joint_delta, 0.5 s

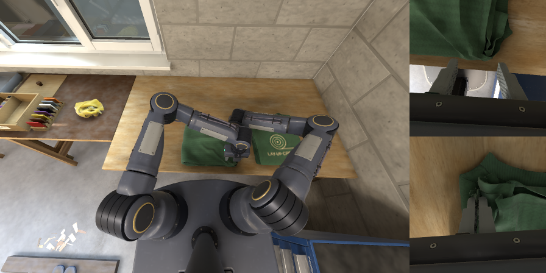R joints 43 80 55 103 -114 65 -19, 505 -182 793, 26 -2 -97, -96 7 -26, 3. L joints -13 90 55 95 -87 75 102, 305 -161 852, 0 1 -100, -7 -100 -1, 55. Torso joints 584. Base. Head -2 61. Camera 39 -5 1580, 48 -2 -88, -4 -100 0

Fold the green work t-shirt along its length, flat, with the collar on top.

R491486514483555513468502 B500500500 E500500
